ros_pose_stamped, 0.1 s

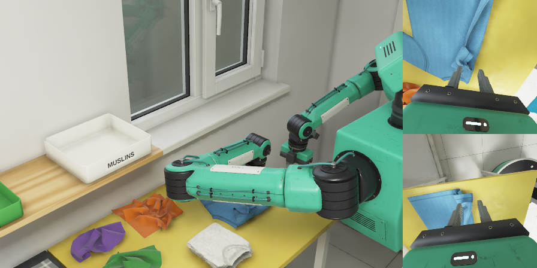R 488 -156 859, 2 0 -100, -99 -11 -2, 37. L 496 64 865, 3 1 -100, -99 -10 -3, 40. Base. Camera -435 1129 1907, 65 -58 -49, -67 -75 0
right_pose: {position: {x: 0.4884, y: -0.1559, z: 0.8589}, orientation: {x: -0.744, y: 0.668, z: -0.007, w: 0.008}}
right_gripper: {position: 0.0367}
left_pose: {position: {x: 0.4957, y: 0.0635, z: 0.8645}, orientation: {x: -0.741, y: 0.671, z: -0.008, w: 0.013}}
left_gripper: {position: 0.0397}
base: {forward: 0.0000, left: 0.0000, turn_left: 0.000}

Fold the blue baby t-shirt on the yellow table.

right_pose: {position: {x: 0.4821, y: -0.1546, z: 0.8580}, orientation: {x: -0.744, y: 0.668, z: -0.025, w: 0.027}}
right_gripper: {position: 0.0325}
left_pose: {position: {x: 0.4918, y: 0.0633, z: 0.8647}, orientation: {x: -0.741, y: 0.671, z: -0.026, w: 0.032}}
